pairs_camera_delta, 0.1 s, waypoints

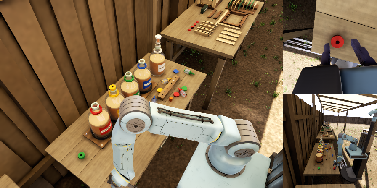R -133 446 937, -31 61 73, 13 -74 66, 50. Base. Camera 1050, -3 -67 -74

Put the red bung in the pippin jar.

position x=+0 y=+16 z=+16 rotation rx=+0.2 ry=+0.4 rz=+0.7
